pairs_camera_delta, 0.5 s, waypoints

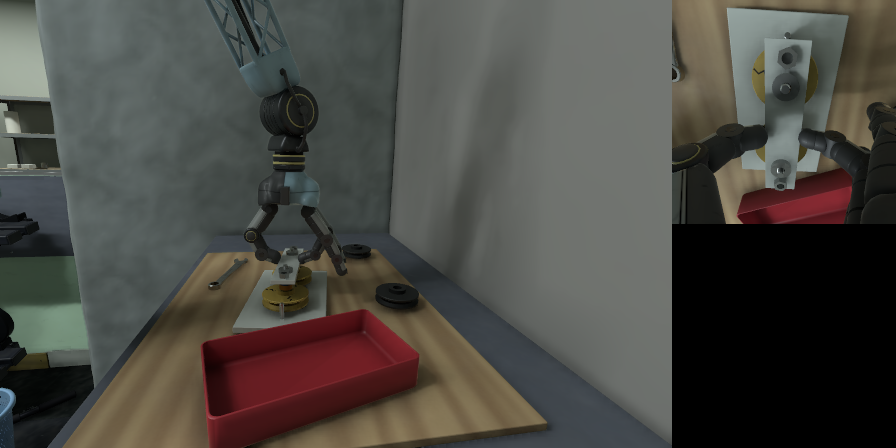R -91 72 631, -2 98 21, 100 2 3, 32, tips 0 -30 159, 30 102 174, 0 26 161, -30 101 174. Camera 299, 2 -98 -21

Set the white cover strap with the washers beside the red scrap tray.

position x=+0 y=-19 z=-4 grip=-15 thumb thumb_x=+0 thumb_y=+16 thumb_z=-8 index index_x=+0 index_y=-6 index_z=+2 middle middle_x=+0 middle_y=-24 middle_z=-13 ring ring_x=+0 ring_y=-2 ring_z=+1
